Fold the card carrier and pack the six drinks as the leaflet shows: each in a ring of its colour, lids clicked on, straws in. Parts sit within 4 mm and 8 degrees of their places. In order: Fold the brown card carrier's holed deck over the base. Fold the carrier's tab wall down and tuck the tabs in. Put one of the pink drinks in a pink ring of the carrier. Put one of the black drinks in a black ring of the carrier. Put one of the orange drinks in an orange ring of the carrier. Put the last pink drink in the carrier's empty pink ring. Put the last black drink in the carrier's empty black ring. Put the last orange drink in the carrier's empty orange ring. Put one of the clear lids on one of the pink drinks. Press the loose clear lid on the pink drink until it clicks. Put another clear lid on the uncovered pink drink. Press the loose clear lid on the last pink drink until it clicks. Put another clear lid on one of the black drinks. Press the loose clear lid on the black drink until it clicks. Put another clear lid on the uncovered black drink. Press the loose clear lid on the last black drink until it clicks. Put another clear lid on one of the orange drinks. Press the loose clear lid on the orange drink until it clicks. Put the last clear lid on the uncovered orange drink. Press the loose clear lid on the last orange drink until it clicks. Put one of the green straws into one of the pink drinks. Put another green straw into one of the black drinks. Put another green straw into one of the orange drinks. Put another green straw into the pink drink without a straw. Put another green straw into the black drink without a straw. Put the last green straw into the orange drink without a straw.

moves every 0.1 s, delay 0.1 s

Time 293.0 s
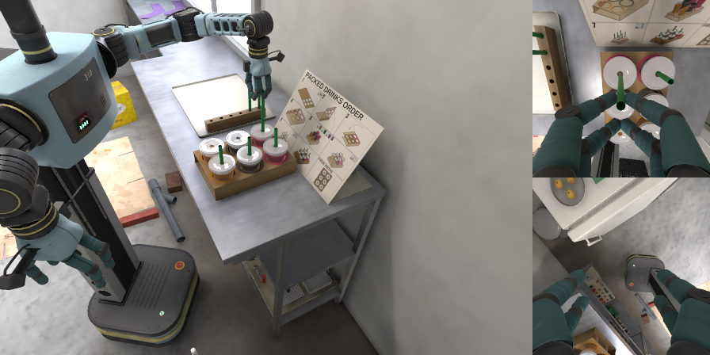C545 R415628320500600501400500505084t518450632i519550631m481550631r481450631e348607305 L493641487500600500545500411006t518511631i519488631m481493630r481506630e433601533

L498551501500500499500
L498543501
L498533501
L498520501
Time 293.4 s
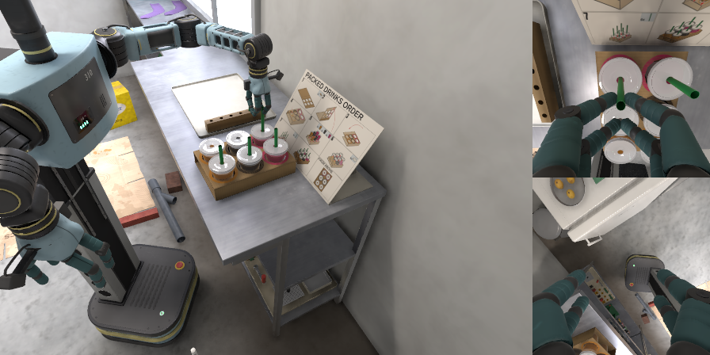C545 R415628320500600501400500505084t518450632i519550631m481550631r481450631e348607305 L492656487500600500545500411006t518511631i519488631m481493630r481506630e432606534

hold
hold
hold
hold
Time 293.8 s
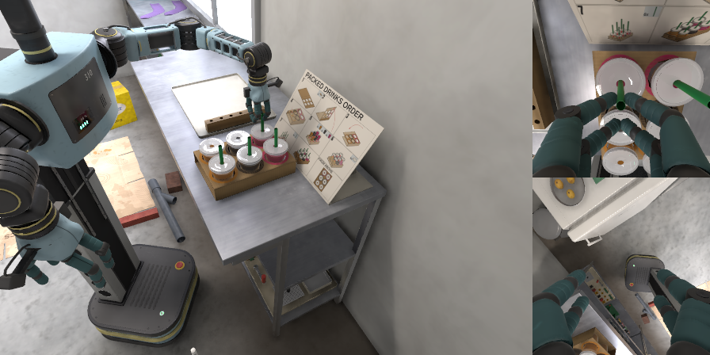C545 R415628320500600501400500505084t518450632i519550631m481550631r481450631e348607305 L492660487501600500545500411006t518511631i519488631m481493630r481506630e431606534

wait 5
Lt500498499i500502499m500502499r500498499
L499499501500501500500t500501500i500501500m500501500r500501500
Lt500502500i500498500m500498500r500502500
L499498501t500504500i500496500m500496500r500504500
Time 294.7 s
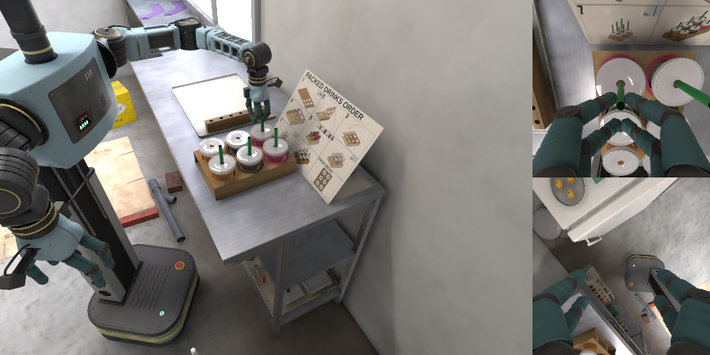C545 R415628320500600501400500505084t518450632i519550631m481550631r481450631e348607305 L492660487501600500545500411009t518512631i519487631m481493630r481508631e431606534

L499491501t500511500i500489500m500487500r500513500
L498482502t500513500i500487500m500484500r500516500
L497469507t500509500i500491500e497488504
L495462516m500492500r500508500e494484508
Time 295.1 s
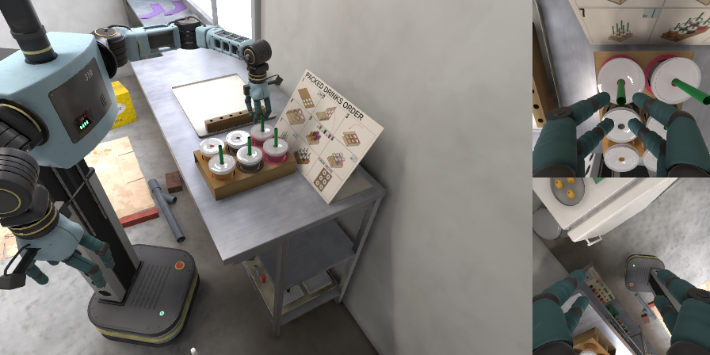C545 R415628320500600501400500505084t518450632i519550631m481550631r481450631e348607305 L492655487501600500545500411032t518524631i519476631m481479630r481521631e431605535

L491468533
L487480548
L484491560
L483497565
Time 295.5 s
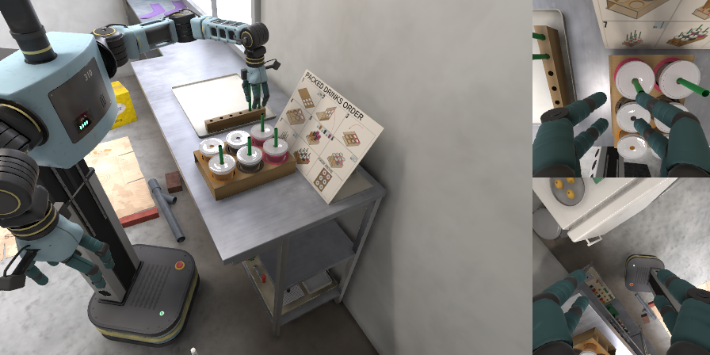C545 R415628320500600501400500505084t518450632i519550631m481550631r481450631e348607305 L489647500501600500545499411034t518525631i519475631m481476630r481524631e424601541

L482499567
L482500567
L482499566
L482500566501499501500
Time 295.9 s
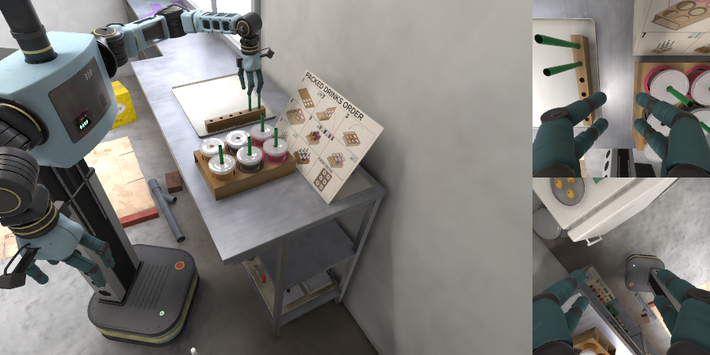C545 R415628320500600501400500505084t518450632i519550631m481550631r481450631e348607305 L484647521501600499545499411034t518525631i519475631m481476630r481524631e413601549

L483500563
L484502558
L488507544
L492511528
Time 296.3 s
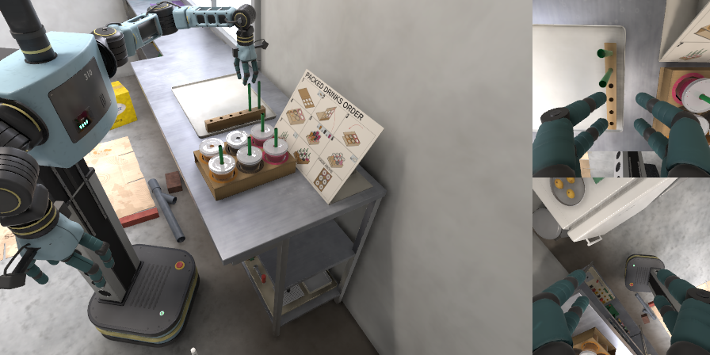C545 R415628320500600501400500505084t518450632i519550631m481550631r481450631e348607305 L479648539500600500545500411034t518525631i519475631m481476630r481524631e404601553

L495510514
L497506506
hold
hold
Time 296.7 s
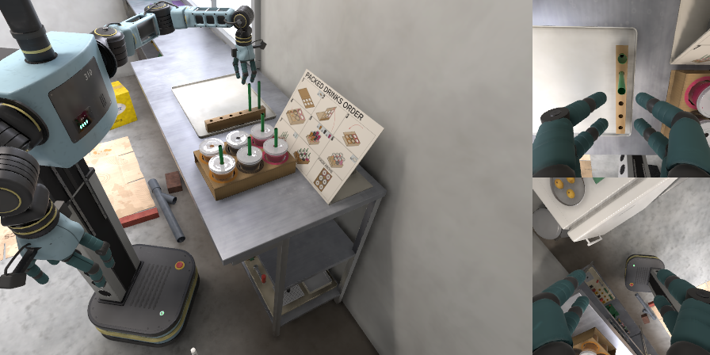C545 R415628320500600500400500505084t518450632i519550631m481550631r481450631e348607305 L478651543500600500545500411034t518525631i519475631m481476630r481524631e403601554

L499500500
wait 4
L499499499
hold
hold
L499510499t500496500i500504500m500504500r500496500
L499520498
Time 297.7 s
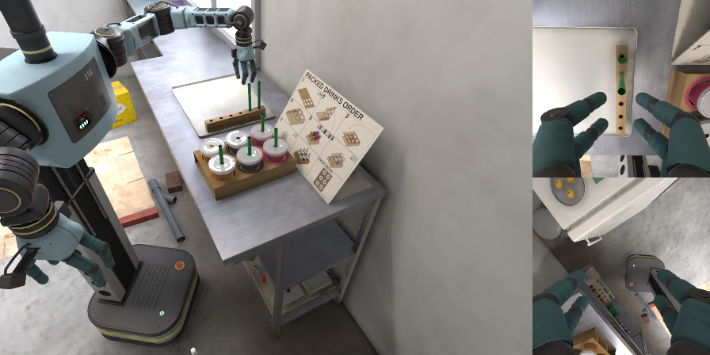C545 R415628320500600500400500505084t518450632i519550631m481550631r481450631e348607305 L479651543500600500545500411032t518524631i519475631m481476630r481524631e403601554

L498527498t500496500i500504500r500496500
L498527499t500496500i500504500m500503500r500496500
L498520500t500496500i500504500m500503500r500496500
Lt500496500i500504500m500503500r500496500
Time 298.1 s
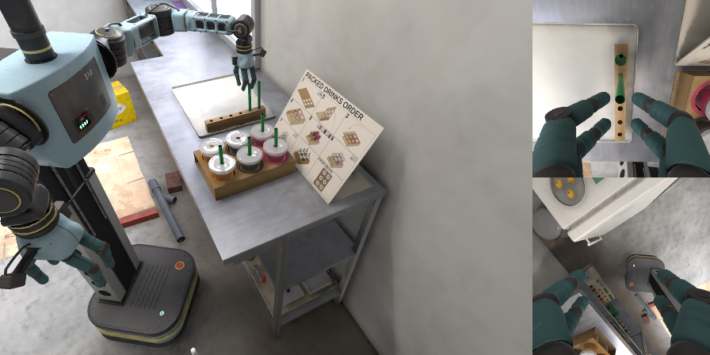C545 R415628320500600500400500505084t518450632i519550631m481550631r481450631e348607305 L478660542500600500545500411022t518518631i519480631m481480630r481519631e403602554

L499504500500501499500t500496500i500504500m500503500r500496500
Lt500496500i500504500m500503500r500496500
L499500499500501500500t500496500i500504500m500503500r500496500
L499499500500501500500t500496500i500504500m500498500r500496500
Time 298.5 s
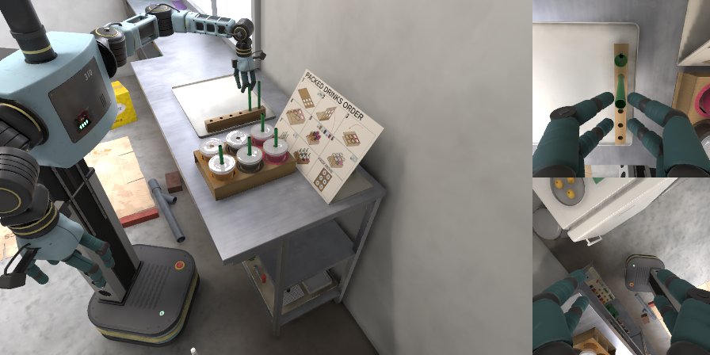C545 R415628320500600500400500505084t518450632i519550631m481550631r481450631e348607305 L478661542500600500545500411013t518514631i519485631m481484630r481514631e403602554

Lt500496500i500504500r500496500
L499499500500501500500t500498500i500502500r500496500
Lt501500500i500501500r500501500
Lt500497499i500506498m500505499r500497499
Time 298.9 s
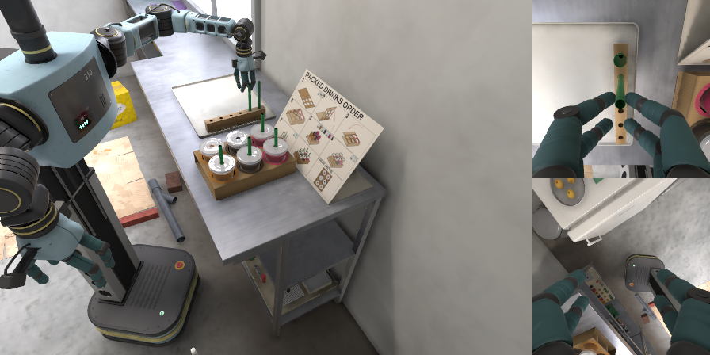C545 R415628320500600500400500505084t518450632i519550631m481550631r481450631e348607305 L478661542500600500544500410010t519512631i519486631m481481630r481511631e403602554

Lm500506499r500497499
Lr500496499
Lt500496499i500506498r500497499
Lm500502500
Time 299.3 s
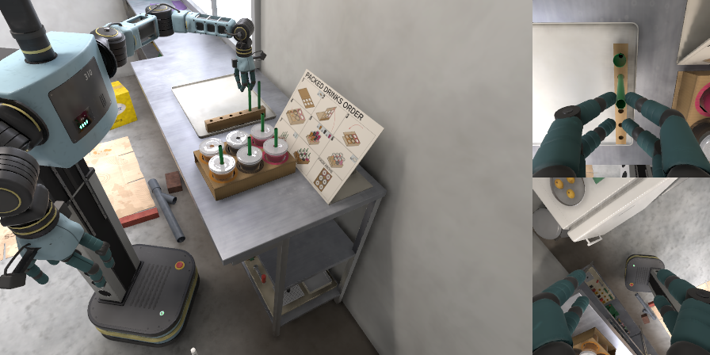C545 R415628320500600500400500505084t518450632i519550631m481550631r481450631e348607305 L478661542500600500544500410008t519511631i519487631m481486630r481508630e403602554

L499498500m500502500r500498499
L499489500
L499478500
L499460500
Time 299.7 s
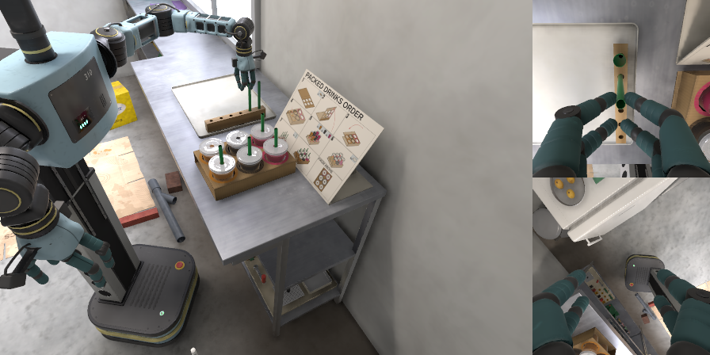C545 R415628320500600500400500505084t518450632i519550631m481550631r481450631e348607305 L479658542500600500544500410007t519511631i519488631m481488630r481506629e403602554

L499446498
L498437489
L496437477
L494449460
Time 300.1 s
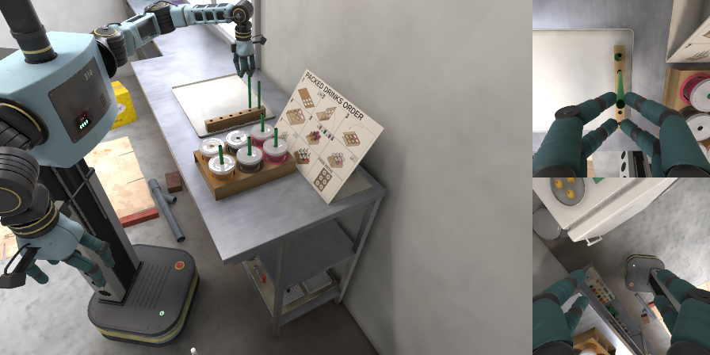C545 R415628320500600500400500505084t518450632i519550631m481550631r481450631e348607305 L478641540500600500544500410007t519510631i519488631m481488630r481506629e404600553

L492464445
Re501500500 L491480434e517495492
L490491428e520495490
Re499497500 L489497426499499500500
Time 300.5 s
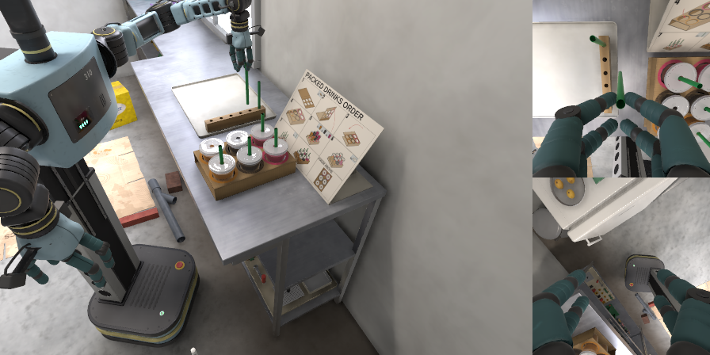C545 R415628320500600500400500506084t518450632i519550631m481550631r481450631e348607305 L476632521501600501544500410007t519510631i519488631m481488630r481506629e409598551

L489499424
L489500424499499501500
L489500425499499501500
L490500427
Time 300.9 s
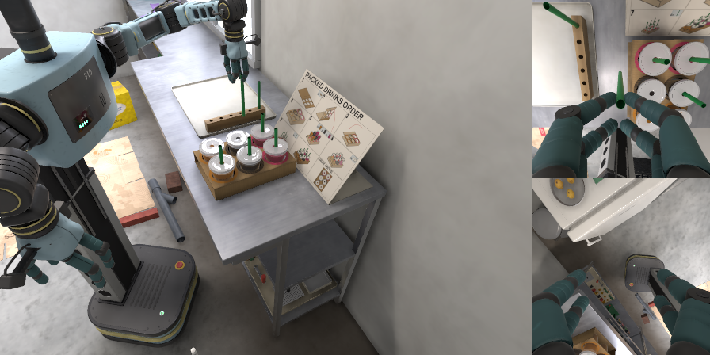C545 R415628320500600500400500505084t518450632i519550631m481550631r481450631e348606305 L473632498500600501544500410007t519510631i519488631m481488630r481506629e418598546

L490500431499499500500
L491500443
L493500457
L495500474
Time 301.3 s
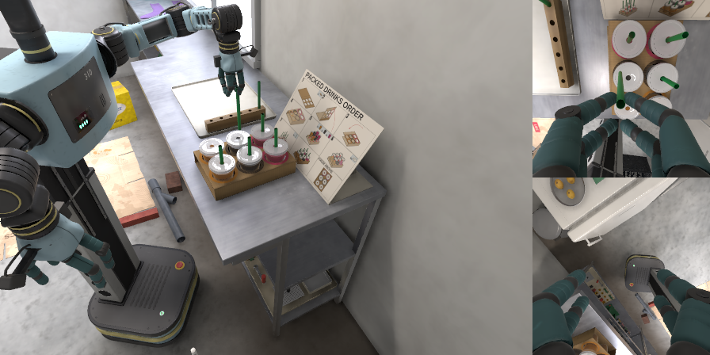C545 R415628320500600501400500505084t518450632i519550631m481550631r481450631e348606305 L471632479500600501545500411007t519510631i519488631m481488630r481506629e428597538

hold
hold
hold
L499500500
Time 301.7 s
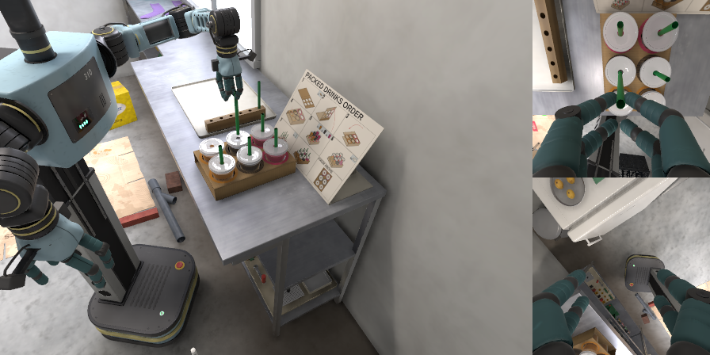C545 R415628320500600501400500505084t518450632i519550631m481550631r481450631e348606305 L471632475500600500545500411007t519510631i519488631m481488630r481506629e429597536

hold
L499501500
L498504500
L498508500
L498516500
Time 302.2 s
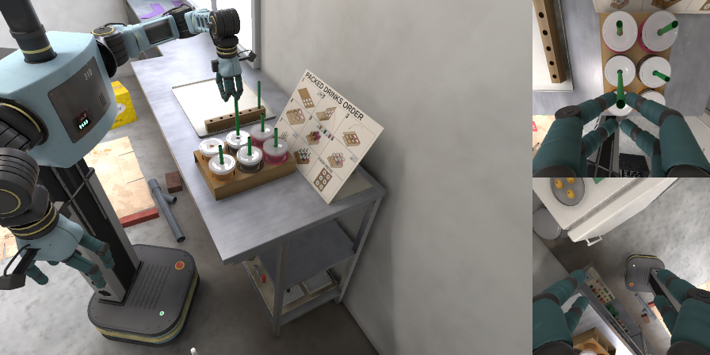C545 R415628320500600501400500505084t518450632i519550631m481550631r481450631e348606305 L470633475500600500545500411007t519510631i519488631m481488630r481506629e429598537

L498524501
L498537501
L499547502
L498552502499500500500
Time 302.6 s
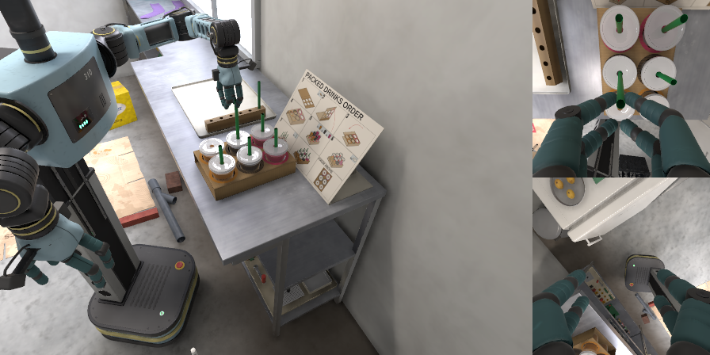C545 R415628320500600501400500505084t518450632i519550631m481550631r481450631e348606305 L470643475500600500545500411007t519510631i519488631m481488630r481506629e428601538

L498551502e495513504
L498543502
L498533501
L499520501
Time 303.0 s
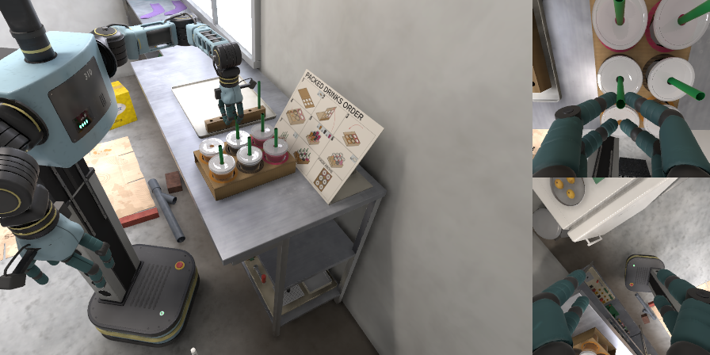C545 R415628320500600501400500505084t518450632i519550631m481550631r481450631e348606305 L470657475500600499545500411007t519510631i519488631m481488630r481506629e427605539

hold
hold
hold
hold
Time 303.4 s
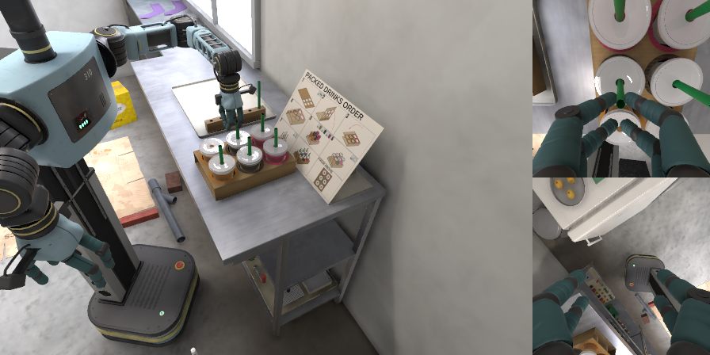C545 R415628320500600501400500505084t518450632i519550631m481550631r481450631e348606305 L470660475500600499545499411007t519510631i519488631m481488630r481506629e427606539

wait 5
Lt500498499i501503499
Lt501500500i500499500
L498499501500501500500t500502500i500498500m500498500r500502500
L498498501t500504500i500496500m500495500r500505500
L499490501t499512500i500490500m500488501r500513501
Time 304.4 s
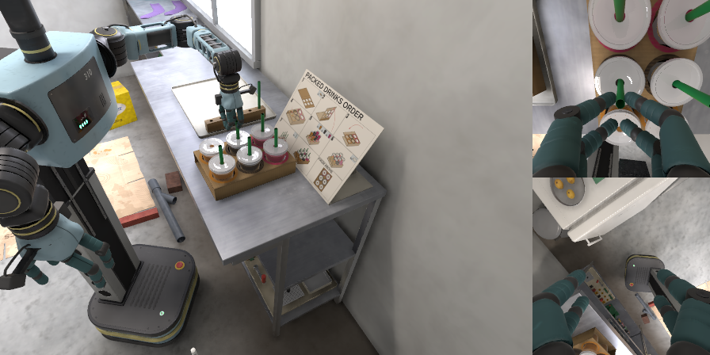C545 R415628320500600501400500505084t518450632i519550631m481550631r481450631e348606305 L470660475500600499545499411010t519512631i519486631m481488630r481507629e427606539

L499480503t500513500i500489500m500489501r500515502
L501468510r500513502
L504463521r500508501
L508470538t500501500m500498501r500505501
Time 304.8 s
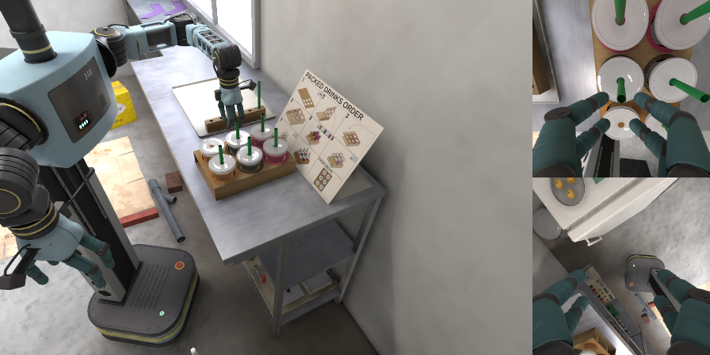C545 R415628320500600501400500505084t518450632i519550631m481550631r481450631e348606305 L470653477500600499545499410033t519525631i519476631m481477630r481521631e426603540

L512482554
L515492565
L516497570r500501500
L516499571
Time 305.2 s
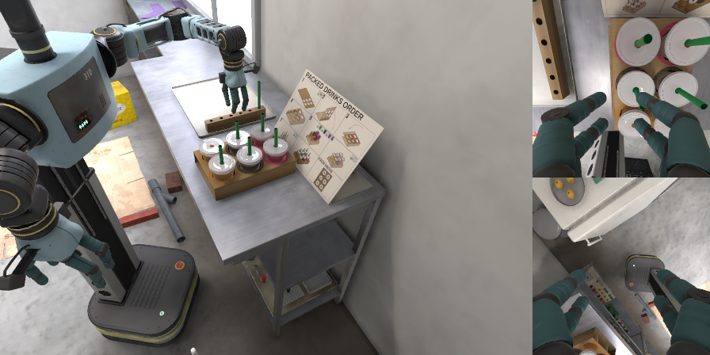C545 R415628320500600501400500505084t518450632i519550631m481550631r481450631e348606305 L475647493500600499545499410034t519525631i519475631m481475631r481524631e418602546

L516499571
L516500571501499500500
L516500571
L516500572
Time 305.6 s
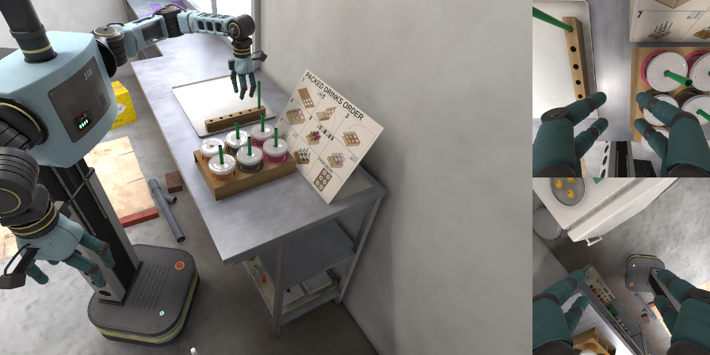C545 R415628320500600501400500505084t518450632i519550631m481550631r481450631e348606305 L480647515500600498545499411034t519525631i519475631m481475631r481525631e412601550

L516500571
L516500569
L514501563502500499500
L511507548
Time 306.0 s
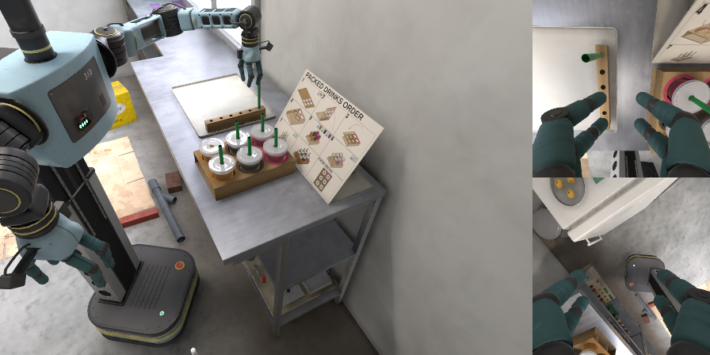C545 R415628320500600501400500505084t518450632i519550631m481550631r481450631e348606305 L486647537499600498545499411034t519525631i519475631m481475631r481525631e411601550

L507512532
L503511517
hold
hold
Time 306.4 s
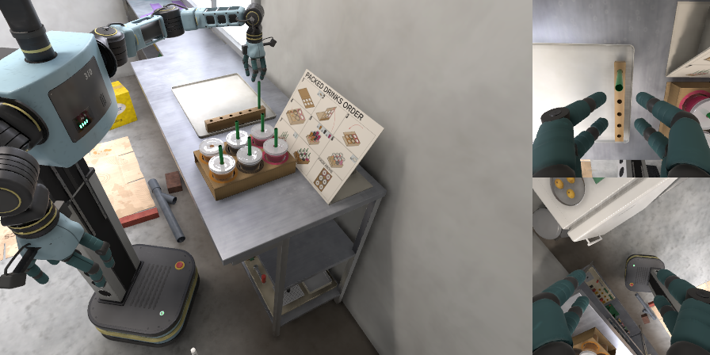C545 R415628320500600500400500505084t518450632i519550631m481550631r481450631e348606305 L488650547500600500545500411034t519525631i519475631m481475631r481525631e412602550

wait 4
L499500499
hold
hold
hold
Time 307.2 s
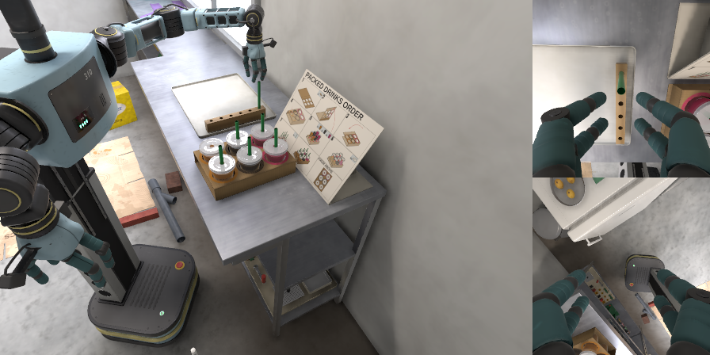C545 R415628320500600500400500505084t518450632i519550631m481550631r481450631e348606305 L488651547500600500545500411034t519525631i519475631m481475631r481525631e412602550

L499509499t500495500i500505500m500506500r500495500
L499519499
L499527499t500495500i500505500m500506500r500495500
L499527500t500495500i500505500m500506500r500495500
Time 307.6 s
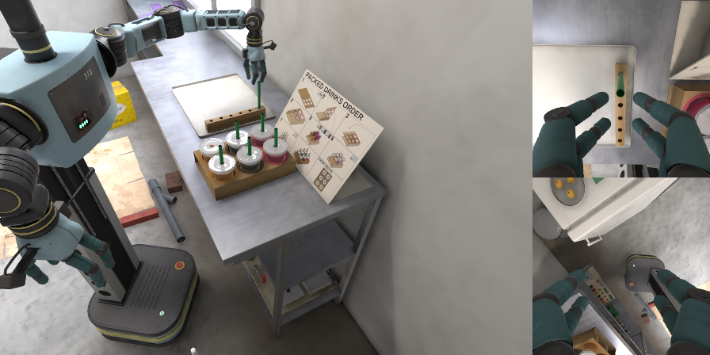C545 R415628320500600500400500505084t518450632i519550631m481550631r481450631e348606305 L488655547500600500545500411025t519520631i519479631m481480631r481521631e412603550

L499520500t500495500i500505500m500506500r500495500
Lt500495500i500505500m500506500r500495500
L498504500500501500500t500495500i500505500m500506500r500495500
Lt500495500i500505500m500506500r500495500
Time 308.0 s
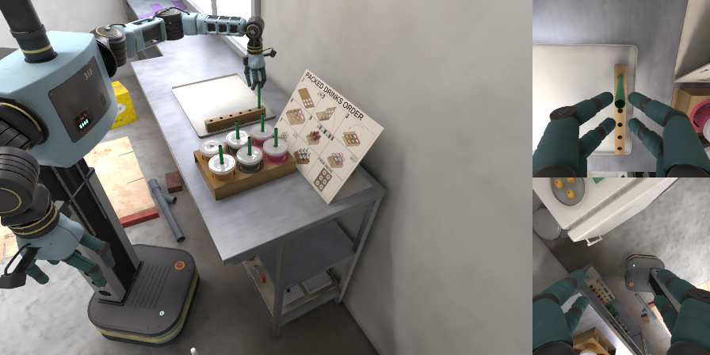C545 R415628320500600500400500505084t518450632i519550631m481550631r481450631e348606305 L488661547500600500545500411014t519514631i519484631m481487631r481515631e412604550

Lt500495500i500505500m500506500r500495500
L499499500500501500500t500495500i500505500m500506500r500495500
Lt500500499i500500499m500506500r500495500
Lr500495500
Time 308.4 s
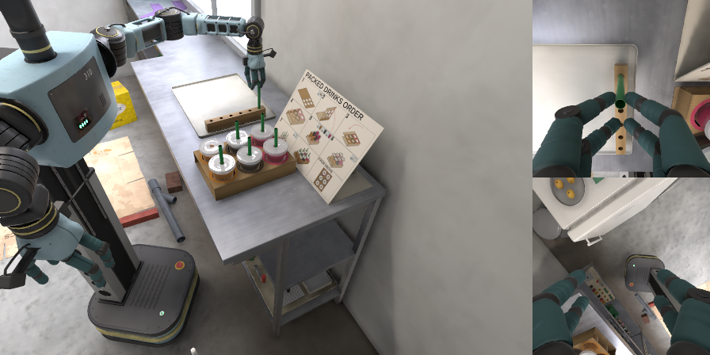C545 R415628320500600500400500505084t518450632i519550631m481550631r481450631e348606305 L488660547500600500544500410009t519511632i519486632m481494631r481510631e412604550

L499500500500501500500r500495500
Lt500496499i500505499m500504498r500497498
Lt500494499i500508498m500507496r500495497
Lt500495499
hold
